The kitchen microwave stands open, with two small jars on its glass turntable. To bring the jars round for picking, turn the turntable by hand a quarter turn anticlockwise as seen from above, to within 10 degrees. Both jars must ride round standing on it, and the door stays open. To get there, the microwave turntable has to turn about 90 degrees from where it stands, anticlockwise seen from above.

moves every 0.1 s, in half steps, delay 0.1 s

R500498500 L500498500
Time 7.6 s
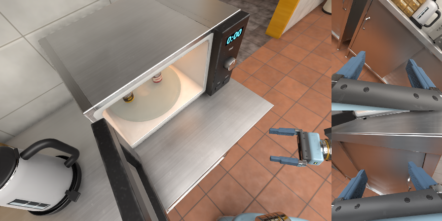C559 R576652299408529526527500596094e604638208 L509654123420524554541457580094e631653116

R500494500 L500494500
R500482500e500484500 L500482500e500484500
R500464500e500466500 L500466500e500466500
R500450500e500454500 L500452500e500454500
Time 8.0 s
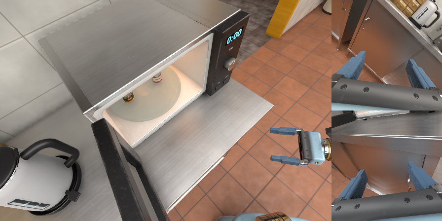C559 R576647298408529526527500596094e604634208 L509649123420524554541457580094e631649116

R500442500e500454500 L500442500e498452502
R498446500e500456500 L498444500e498454502
R498454500e500458500 L498452500e498456500
R500458500e500458500 L500458500e500458500
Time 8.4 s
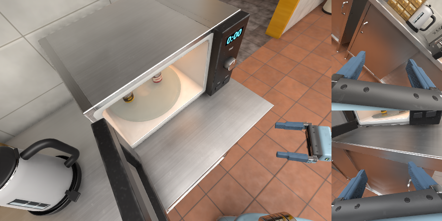C559 R575636298408529526527500596094e604625208 L509639123420524554541457580094e631640116

R500456500e500456500 L500458500e502458500
R500456500e500456500 L500456500e502458498
R500460500e500456500 L500458500e502458498
R500470500e500458500 L500468500e502460498
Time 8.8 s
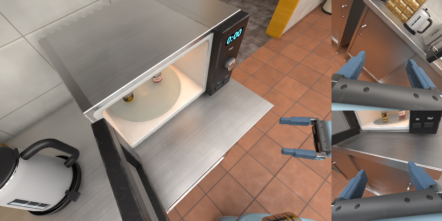C559 R576629298408529526527500596094e604616208 L509631123420524554541457580094e631631116

hold
R500494500
hold
hold
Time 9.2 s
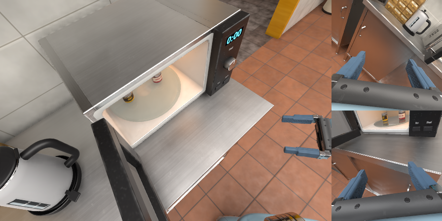C559 R576627298408529526527500596094e604613208 L509630123420524554541457580094e631628116

hold
R489494505508500497460
R477492511517498492460
R461488513525496489460
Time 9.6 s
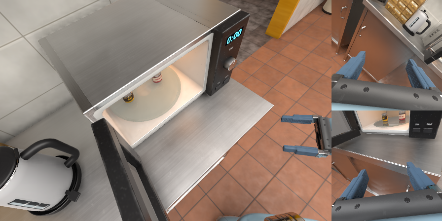C559 R573626300409530527526491596067e604613207 L509630123420524554541457580094e631628116

R449486512531496486460
R437484510534496484460
R430482507534496484460
R424482505534496484469
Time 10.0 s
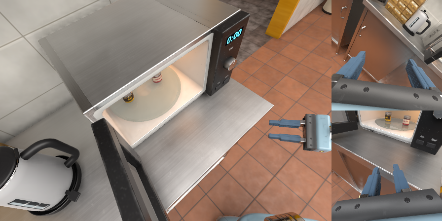C559 R561624302411533531521469593016e602613205 L509630123420524554541457580094e631628116

R420482502532494484500e480500486
R413482501534494482500e476500489
R411482501534494482500e477500491
R407482499532494482500e477500495
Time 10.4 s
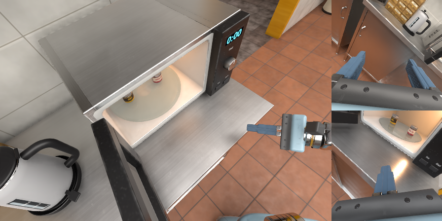C559 R544621302414536536512446584000e598613203 L509630123420524554541457580094e631628116

R403484498532494482500e476498499
R403486498532494482500e472496503
R401486500532492480500e469494508
R402486502532492480500e466492514
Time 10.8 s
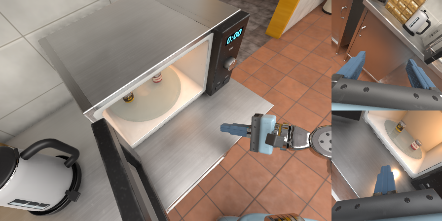C559 R523618302418540540499428569000e592613204 L509630123419524554541457580094e631628116

R402488504530492480500e464492519
R404490506530492480500e461494523
R407492512530490480500e457494529
R407494516532490478500
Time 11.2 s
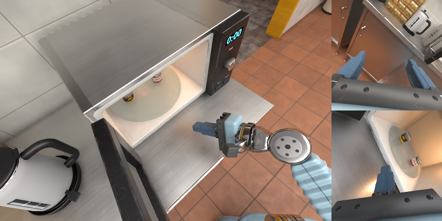C559 R503616303421543544483417552000e584611209 L509630123420524554541457580094e631628116

R412496519530490478500
R418498524528490478500
R427500527528490480500
R443502527522492483500
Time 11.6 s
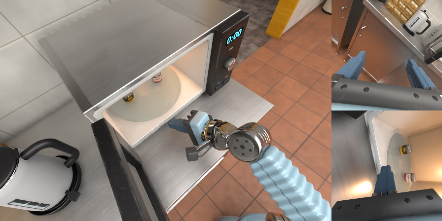C559 R486616308425547547466412533000e574610217 L509630123420524554541457580094e631628116

R461500523517494488500
R482498514509496493500
hold
hold
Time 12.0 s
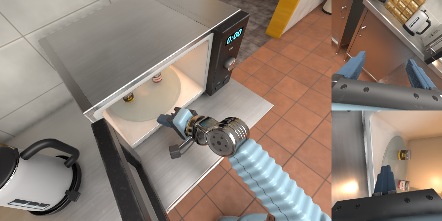C559 R481617311427548548459412525000e570611221 L509630123420524554541457580094e631628116

hold
hold
hold
R502496500
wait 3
R483498510
R464502521e468506522
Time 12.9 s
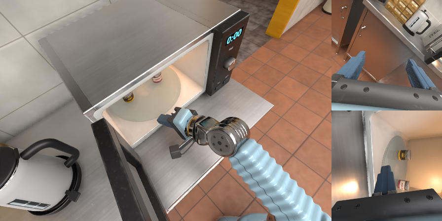C559 R479617311427548548459412525000e569611222 L509630123420524554541457580094e631628116

R444506533500502502500
R432510537
R432514539502502502500
R442516533502502504500
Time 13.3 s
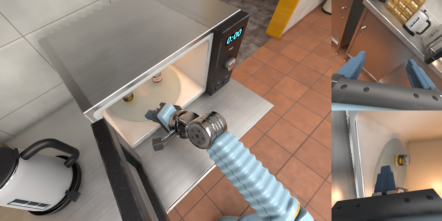C559 R466619319427548549460412525000e558613231 L509630123420524554541457580094e631628116

R461514523
R475512513e493504523
Re504500516
hold
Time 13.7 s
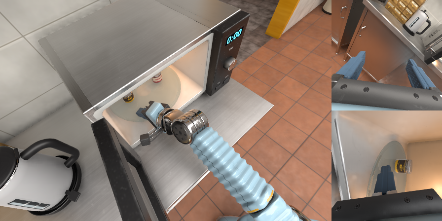C559 R460623322427546550461411525000e555615235 L509630123420524554541457580094e631628116

hold
R500496500
hold
hold
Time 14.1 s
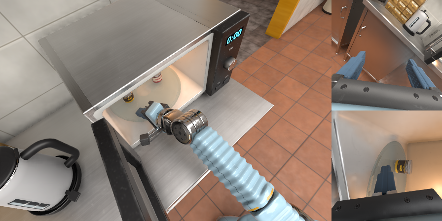C559 R460623322427546550461411525000e555615236 L509630123420524554541457580094e631628116

R502498500
R502502500
R502502500
R504502500
R512504499500502500500
